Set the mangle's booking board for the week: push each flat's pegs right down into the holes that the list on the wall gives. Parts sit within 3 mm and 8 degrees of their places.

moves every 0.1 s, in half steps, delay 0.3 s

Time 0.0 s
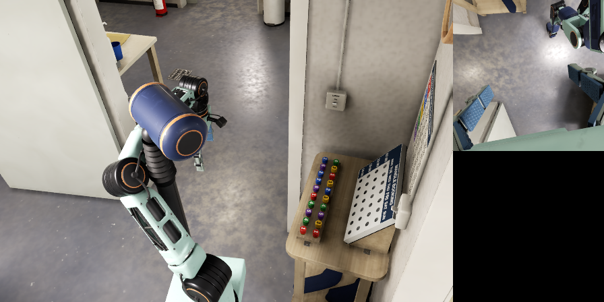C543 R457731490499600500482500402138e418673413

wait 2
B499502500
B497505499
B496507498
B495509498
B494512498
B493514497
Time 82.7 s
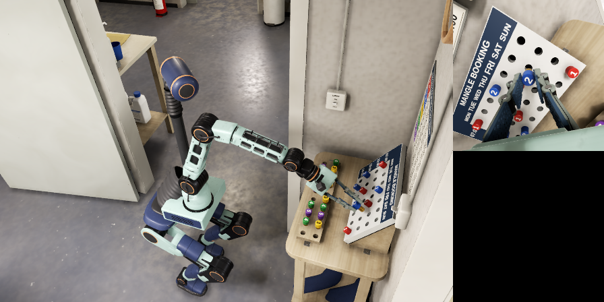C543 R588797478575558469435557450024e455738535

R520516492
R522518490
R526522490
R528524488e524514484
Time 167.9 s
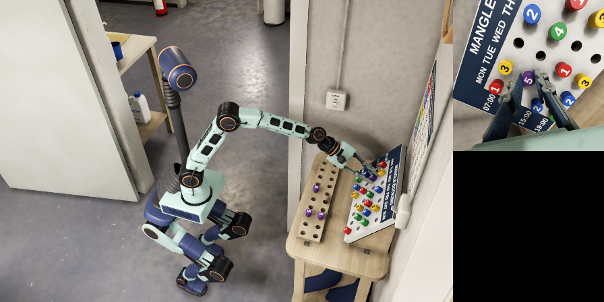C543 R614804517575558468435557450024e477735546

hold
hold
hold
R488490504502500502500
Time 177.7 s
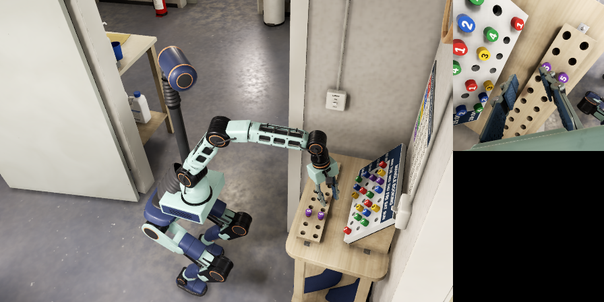C543 R566806493516598493409512461045e469734523

R498520498502500508500
hold
R500500502
hold
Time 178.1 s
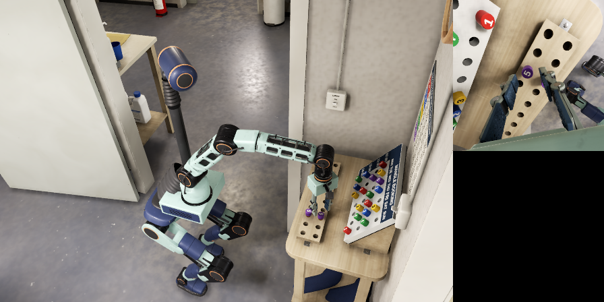C543 R560816490500600500407500462045e475740518

hold
R504522500
R506542502
R504544502
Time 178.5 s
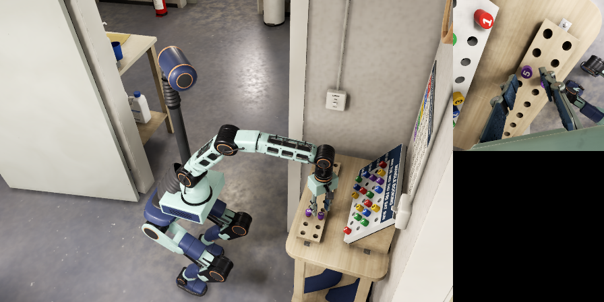C543 R560816490500600499407499462045e476741518

R502528500
R500514498
hold
hold
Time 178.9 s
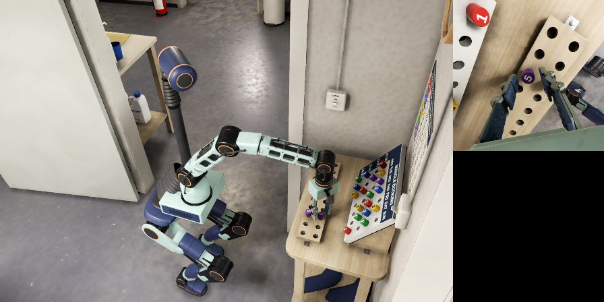C543 R561824491500600499408499462045e477742517

hold
R500500500500500500460
R500500500500500500460
R500500500500500500460
R500500500500500500469
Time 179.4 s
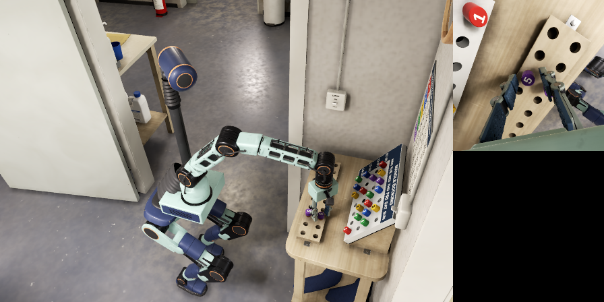C543 R561825490500600499408499462045e477742517

hold
hold
hold
Re504500508
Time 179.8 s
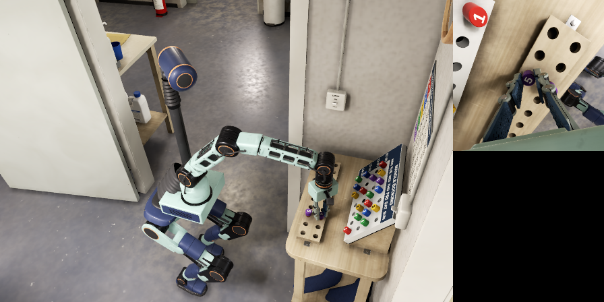C543 R561825490500600499408499462024e477742517

Re508498520
R502500502e510496528
Re512496530
Re512498530
Re512498530
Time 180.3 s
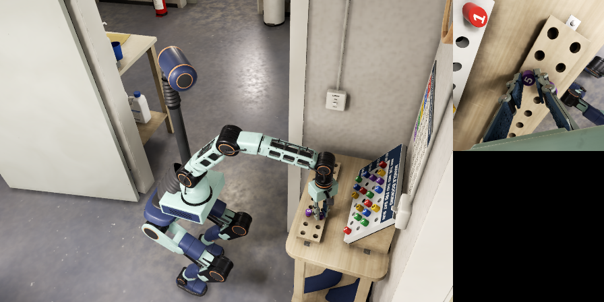C543 R561825490500600499408499462024e478742519

Re514500530
R500496500500500500500e512500528
R498474500500500498500e500496520
R498450502498500494500
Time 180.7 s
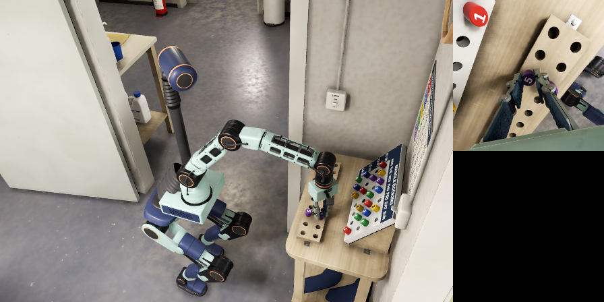C543 R561825490500600499407500462024e481741525

R496442506494500484500
R498448510488500474500
R506456518486500468500
R518466524486500466500
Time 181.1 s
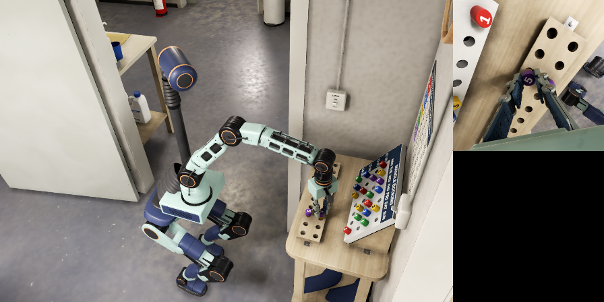C543 R561819490502600499407501462024e480740530

R526480526486500466500
R530490528486500466500
R534496530486500466500
R536500528486500466500
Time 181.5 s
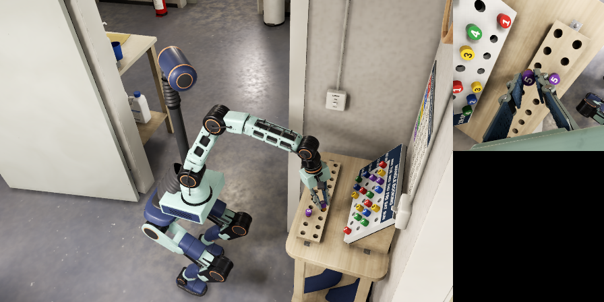C543 R563810494524596489410519461024e465730537

R536504526486500466500
R538508524486500466500
R540512520484500466500
R540518514486500468500
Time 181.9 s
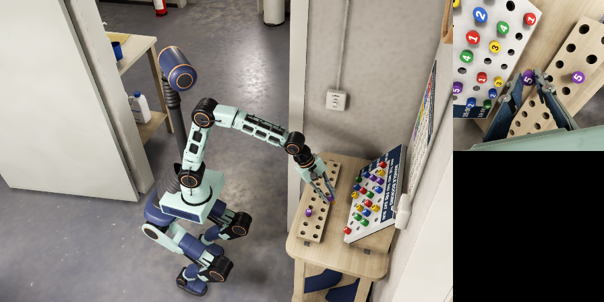C543 R570809500548585479417536458024e456725542

R540528510490500470500
R534530504492500476500
R520516500494498486500
hold
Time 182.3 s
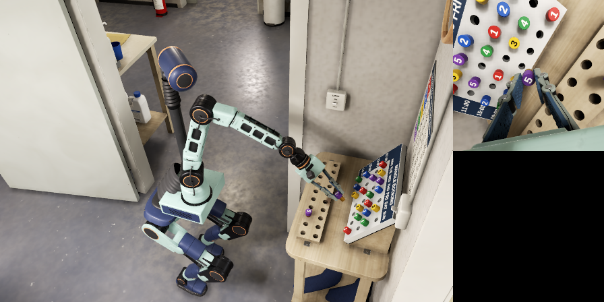C543 R578812504567568470428551453024e455725547

R500498496
hold
hold
hold
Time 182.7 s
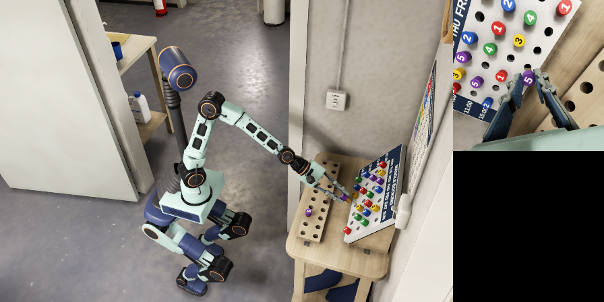C543 R583815505575558469435557450024e461728556

R514508492
R528516486498500498500
R530520486
R524516490
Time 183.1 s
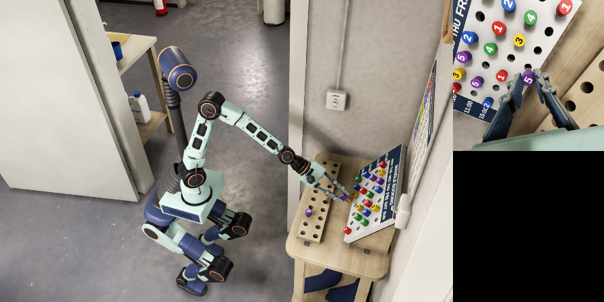C543 R583815504575558468435557450024e461728556

R520516490
R522516490
R526520488
R528520488
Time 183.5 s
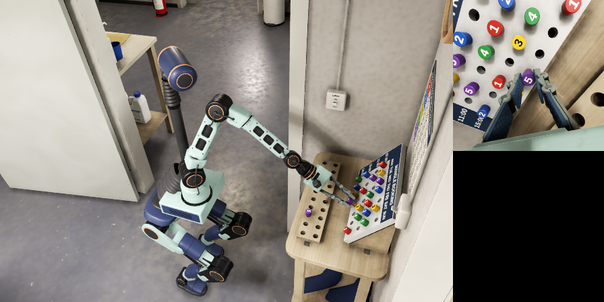C543 R589819502575557468435557450024e468731555

R522516490
hold
R508506496
R502502498
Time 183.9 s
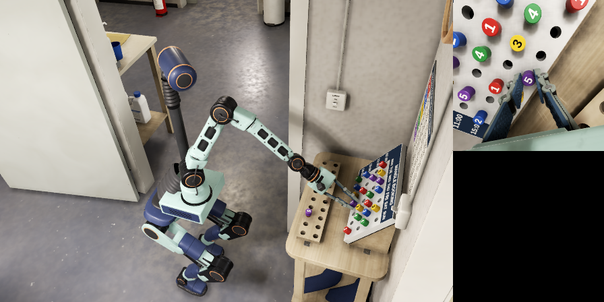C543 R592822500575558468435557450024e473733553

R500500500
hold
hold
R500500498500500500521
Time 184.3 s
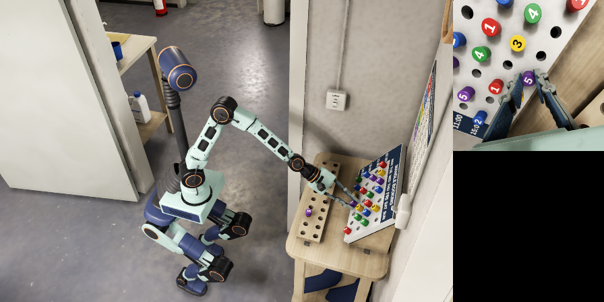C543 R593822500575557468435557450024e473733554

hold
hold
hold
hold
hold
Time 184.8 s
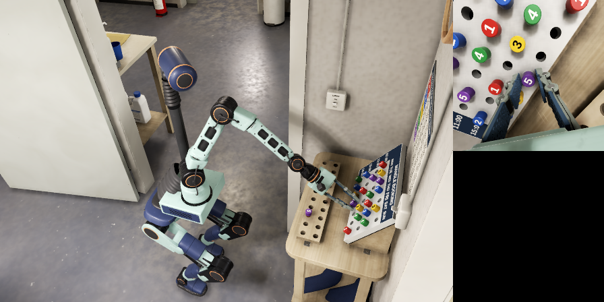C543 R593822500575557468435557450036e473733553

R498498502
R482484508502500506500
R464472514504502510500
R458470508506502516500
R462478506508500522500e452478442
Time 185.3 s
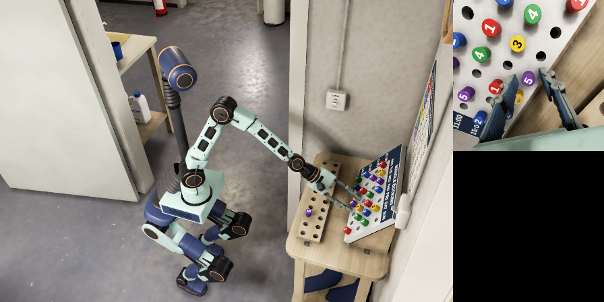C543 R592822500575558468435557450045e473733554

R460476496510500524500e460484452
R454480500512500528500e468490464
R446484494514500532500e476494474
R442486490514498532500
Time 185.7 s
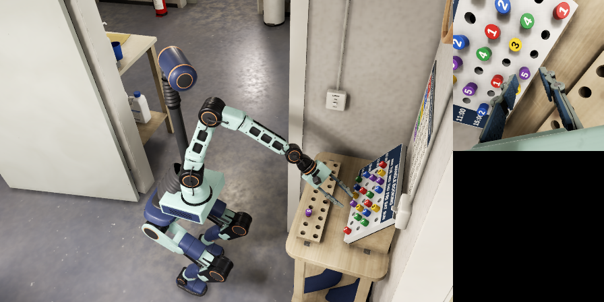C543 R583816502566569471427550453045e462728545

R444488488514498534500
R444490486516500534500
R444492486516502534500
R442494486514500534500
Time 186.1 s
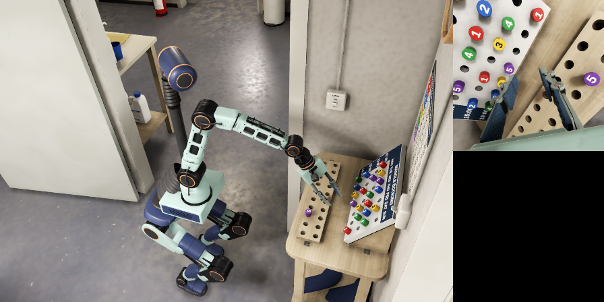C543 R571812501549585479417537457045e456726539

R444498484514500534500
R444506482514502534500
R450516484512502534500
R464530488512500530500
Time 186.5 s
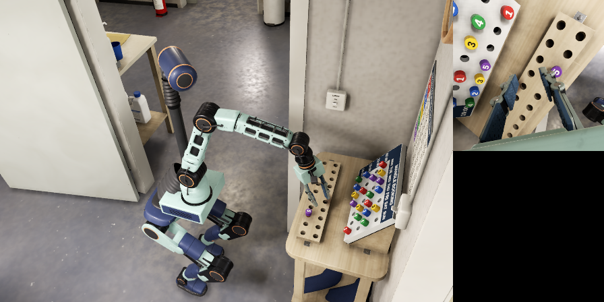C543 R559810498526596489410520460045e458727536

R480538492510500522500
R492526494504500512500
hold
hold
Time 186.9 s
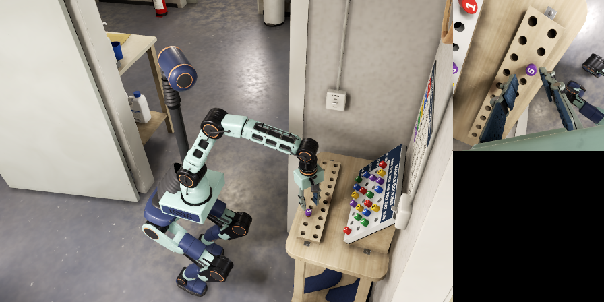C543 R550814495504600499408503462045e465731531

R502522500
R502544498
R502544498
R500528500
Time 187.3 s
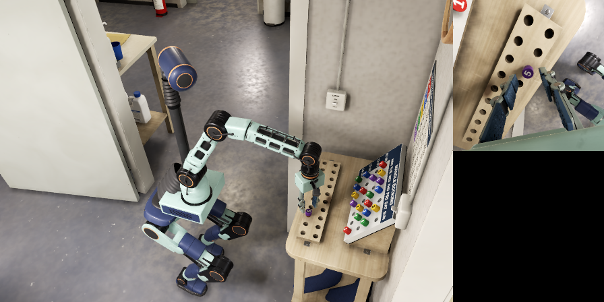C543 R549816495500600499408500462045e468732529

R500514500
hold
hold
hold
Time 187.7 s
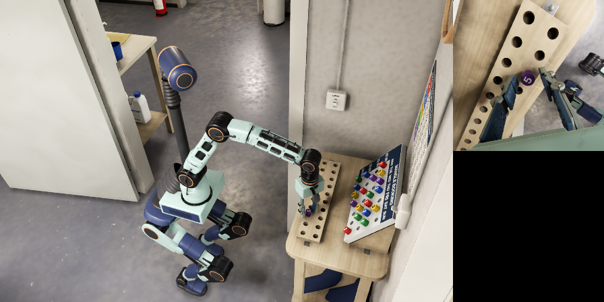C543 R549825495500600499408500462045e470733529

R500500500500500500460
R500500500500500500460
R500500500500500500460
R500500500500500500466
hold
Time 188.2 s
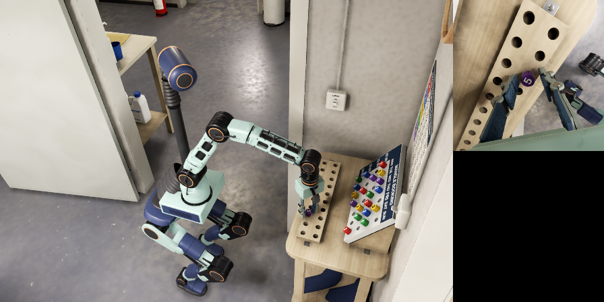C543 R549825495500600499408500462039e470733529

hold
R500484500
R498458502500500498500
R498436500496500490500
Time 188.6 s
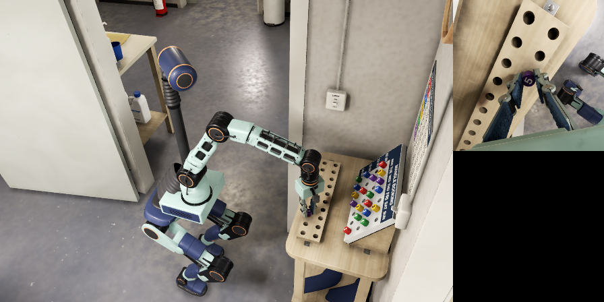C543 R549825495500600499408500462024e470733529

R500432496490500478500
R508438486486500468500
R520450476486500466500
R530464468486500466500
